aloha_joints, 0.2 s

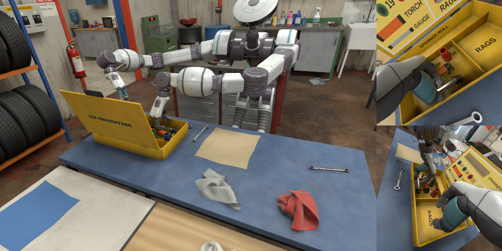R joints 82 74 -33 81 106 -84 -51, 693 -596 161, -1 0 -100, 59 81 0, 36, tips 22 30 153, 30 86 155, 6 87 155. L joints 116 -8 -88 74 65 -87 79, 686 -350 53, -29 1 -96, -95 7 29, 17, tips 22 -37 153, 30 -77 154, 6 -73 153. Torso joints 386. Base. Camera 1564 294 668, -76 -41 -51, -44 89 -7
[2.016, -0.141, -1.538, 1.295, 1.132, -1.512, 1.376, 0.15, 0.022, -0.037, 0.153, 0.030, -0.077, 0.154, 0.006, -0.073, 0.153, 1.427, 1.283, -0.573, 1.405, 1.845, -1.472, -0.896, 0.30, 0.022, 0.030, 0.153, 0.030, 0.086, 0.155, 0.006, 0.087, 0.155, 0.386, 0.000, 0.000, 0.000]

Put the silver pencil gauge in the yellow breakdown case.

[2.014, -0.138, -1.536, 1.288, 1.136, -1.508, 1.364, 0.20, 0.022, -0.037, 0.153, 0.030, -0.077, 0.154, 0.005, -0.085, 0.156, 1.430, 1.280, -0.575, 1.401, 1.842, -1.474, -0.896, 0.30, 0.022, 0.030, 0.153, 0.030, 0.086, 0.155, 0.006, 0.087, 0.155, 0.385, 0.000, 0.000, 0.000]
